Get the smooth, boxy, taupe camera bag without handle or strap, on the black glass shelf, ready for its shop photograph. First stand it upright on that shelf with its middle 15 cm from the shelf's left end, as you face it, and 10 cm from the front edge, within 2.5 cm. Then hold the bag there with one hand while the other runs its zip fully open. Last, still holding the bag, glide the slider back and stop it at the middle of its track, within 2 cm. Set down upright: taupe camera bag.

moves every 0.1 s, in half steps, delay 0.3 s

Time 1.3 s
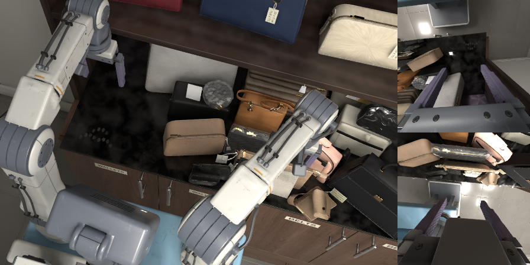C564 R561748353500600500597500475080e513685298 L453744402500600500403500525080e431685332

hold
R498500501500496500500 L502504499500496497500
R495502503503492500494 L506512498500490493500
R489506508504480502500 L510526498497480485500
R481510511507470503495 L515542494496468476500
R473512517508458504500 L521558492494456467500
R467516519511448505494 L529572489491444460500
R462516522512440506500 L532582487487438453500
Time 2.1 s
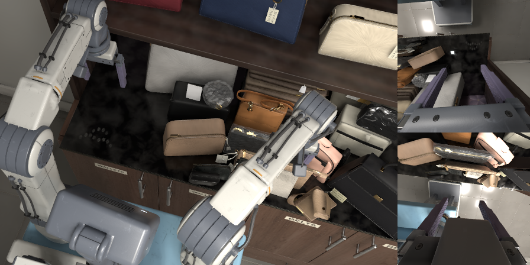C564 R560749354499600502599501483069e513686298 L455747402506600499402506517080e431685332

R460518523515436507495 L534586489483434451500
R458518524515436507500 L532588487477434450500
R460520523515436507494 L532588487473436451500
R458520524515436507500 L532586487468438451500
R457518523515436507494 L532584487464440452500
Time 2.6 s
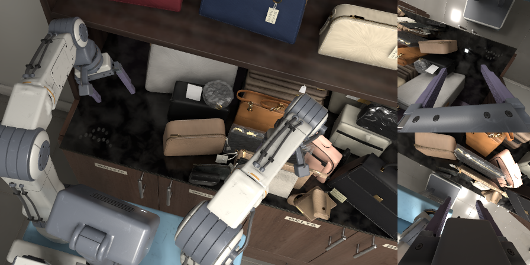C564 R553752358494600507598505518058e512686296 L460761400533594499407532480080e430685329

R459518521513434505500 L532582487461444451500
R459518521513434505495 L531580485458446451500
R459518521513434505500 L534578486454450452500
R459518521515436507494 L534574486451452451500
R457518523515436507500 L537568486447456452500
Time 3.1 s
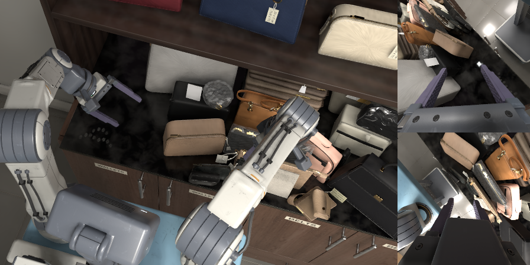C564 R544756363484598512578505562041e512686295 L467779397566575498443549434080e429686341

R459520521513436508495 L537564486444460451500
R458518520515436507500 L539558485442464452500
R458518520515436507494 L540554487442468452500
R461518518513438505500 L540546487446474457500
R465516517511444505500 L536538489452478463500
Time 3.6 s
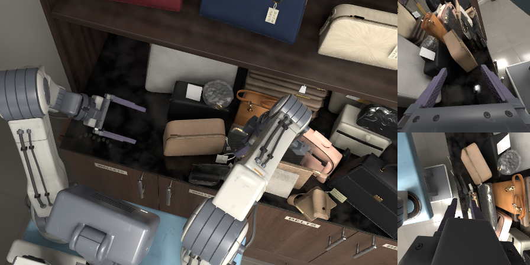C564 R536760367474596512544500590030e515685298 L475793394587549498480532407080e424694367

R471514515508454504500 L530528491462484470500
R478508510508466504500 L523520491472490478500
R485506506505478504500 L514512495484494487500
L508506497
hold
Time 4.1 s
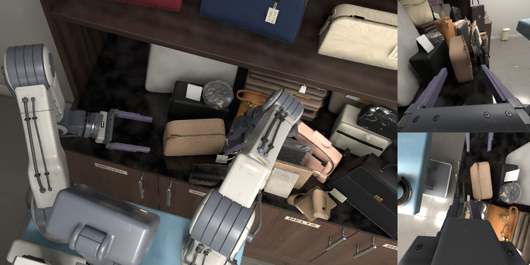C564 R530762370468594509512495599024e517685301 L481800392596527500498506400080e420708386

R500500500
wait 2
L511504502
L524506503
L545512505500498500500
L561516506500496500500
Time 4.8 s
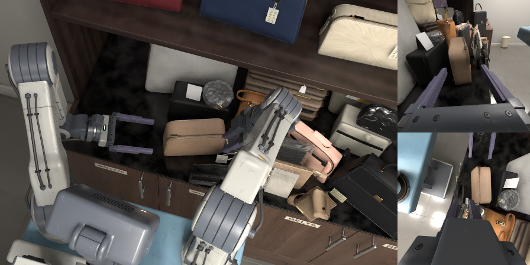C564 R529763371466594508505493600024e518685302 L482801391597523501500500400080e420713391

L575520509500494500500
L580522510500492500500
L580522510500492500500
L577520509500492500500
L566518507
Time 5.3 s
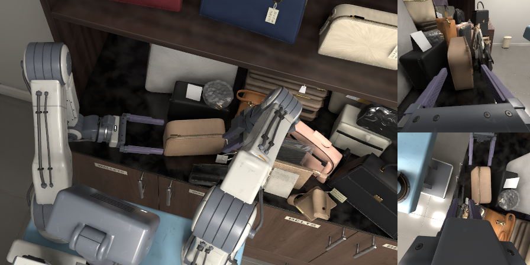C564 R529763371466594508505493600024e518685302 L492804393597523502502500400080e432717395

L551512506500496500500
L531508503
hold
hold
L501500502500500500460
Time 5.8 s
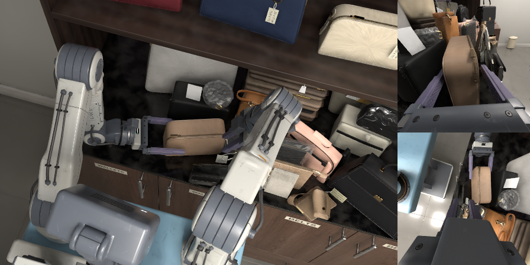C564 R529763371466594508505493600024e518685302 L506808394597523506506500400080e445720395

L500500500500500500460
L500500500500500500460
L500500500500500500490
L500500500500500500490
L500500500500500500490
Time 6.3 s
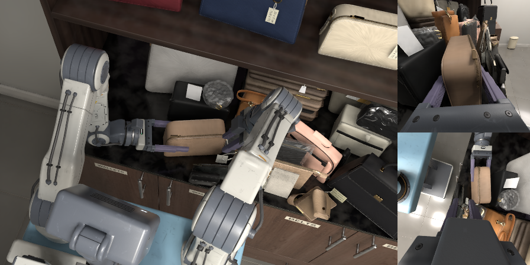C564 R529763371466594508505493600024e518685302 L507808394597523506507500400062e446720395

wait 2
R486502505 L496494501
R471504511 L491490501
R443508523 L479482505
R418512533 L464476508
R393518543 L440476512500502497500
R377520547 L418478516500504497500
R369522550 L401486518500506497500
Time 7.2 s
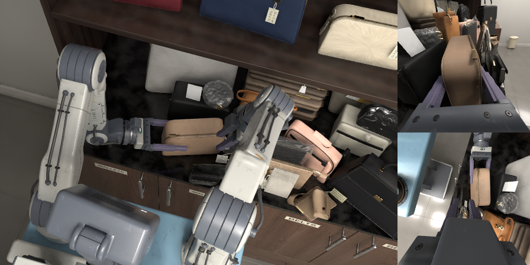C564 R522764374466594508505493600024e518685302 L504806395597523506507500400062e443718394

R366522552 L388492522500506500500
R364522554 L381496522500508500500
R364522554 L378498522500508500500
R363522552 L377500523502508499500
R363522552 L378502524502508499500
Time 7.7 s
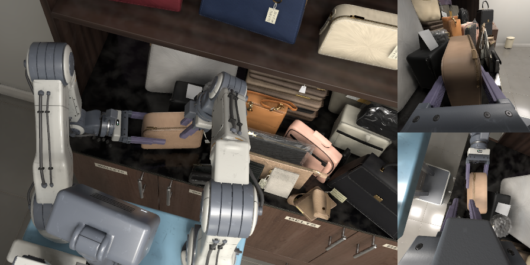C564 R497768383466594507504494600024e520685309 L486803399597523503503500400062e424715393

R364522554 L381502522
R364522554 L387502520500506500500
R371524549 L402506517499506498500
R378528542 L423512515
R395532532 L446518511
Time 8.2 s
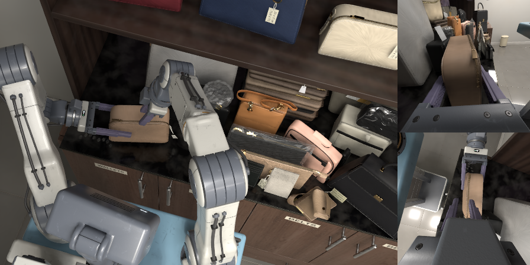C564 R473772393467594508504494600024e516686321 L464804403597523498498501400062e409717391

R413532522 L469520507
R436528513 L483518504
R456522507 L494514502
L497508500
hold
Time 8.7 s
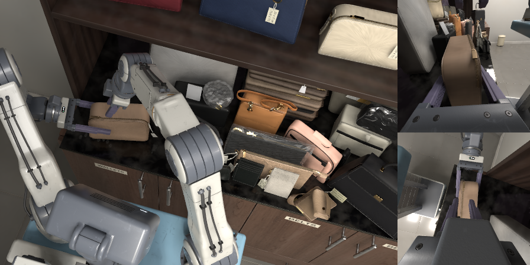C564 R452778400466594508505493600024e506691334 L451807405597522496496500400062e399721390

hold
hold
hold
R497504500 L500500500500500500513
R494508499
R488514501
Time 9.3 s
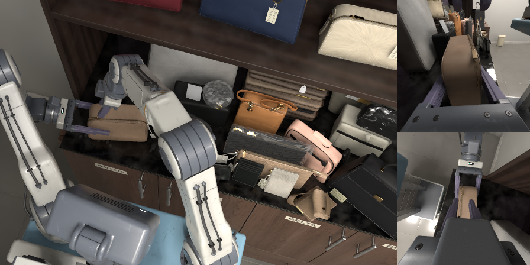C564 R447780400466594508505493600024e503692336 L451808405597522496496500400062e398723391

R484518501 L500500500
R481520501
R478522500
R478522500
R478524500 L500500500500500500460
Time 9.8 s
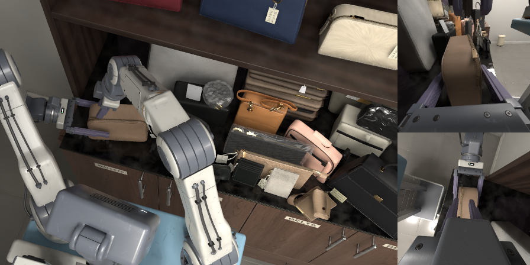C564 R446782400466594508505493600024e502693337 L451808405597522496496500400075e398723391

R480524499 L500500500500500500460
R483524500 L500500500500500500460
R486524500 L500500500500500500490
R490524500 L500500500500500500490
R493522500 L500500500500500500490
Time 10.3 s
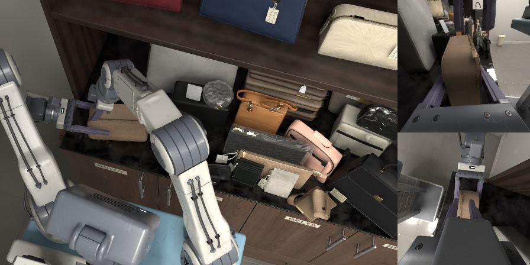C564 R442787400466594508505493600024e498695340 L451808405597522496496500400062e398723391

R496520501
R497518500
R497514500
R500510500
R500508500
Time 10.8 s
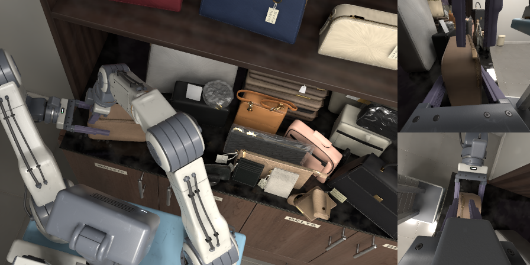C564 R440792401466594508505493600024e497697342 L451808405597522496496500400062e398723391

hold
hold
hold
hold
R500498500500500500476
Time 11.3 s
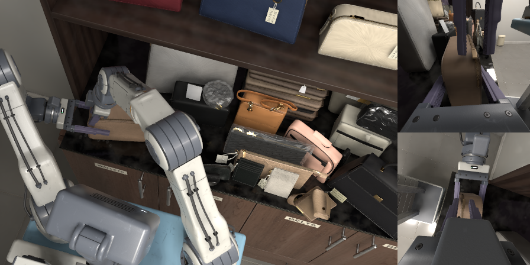C564 R440793400466594508505493600024e496697342 L451808405597522496496500400062e398723391

hold
hold
hold
hold
hold
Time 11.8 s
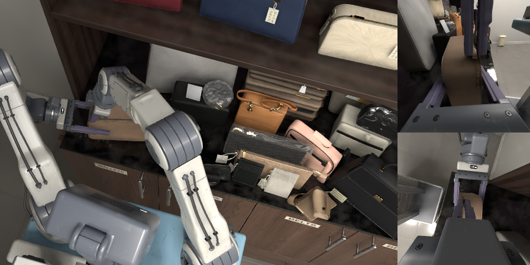C564 R440794401466594508506493600005e496697342 L451808405598522497497500400062e397723391

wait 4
R506498498
R516498499
R532498497
R547498497
R558498496
R563498495
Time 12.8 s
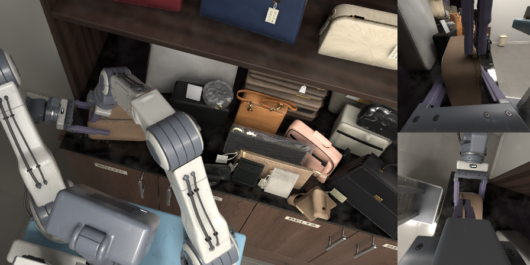C564 R441793401466594509506493600005e497697342 L451808405598522497497500400062e397723391

R567496495
R566496493
R566498493
R564498494
R560498495
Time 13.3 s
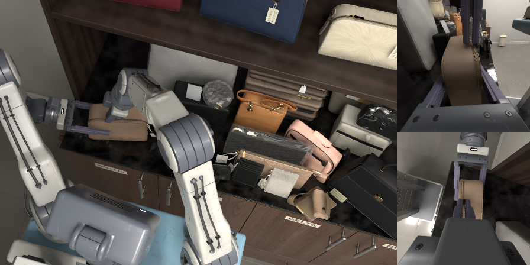C564 R452793400465593509506493600005e502694340 L451808405598522497497500400062e397723391

R554498494
R544498493
R535498495
R525498494
R518500495
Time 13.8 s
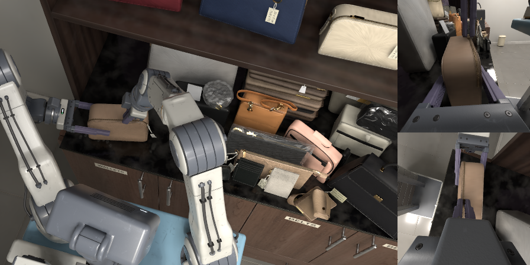C564 R464793400465593509506493600005e508692337 L451808405598522496496501400062e397723391

R511500495
hold
hold
hold
R499500496
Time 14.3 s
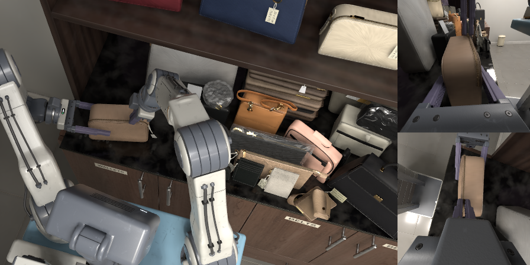C564 R467793400465593509506493600005e509691337 L451808405598522496496500400062e398723391

R492500496
R479500498
R464502498
R451502500 L498500504500500503500
R446502499 L500500503
R444502500
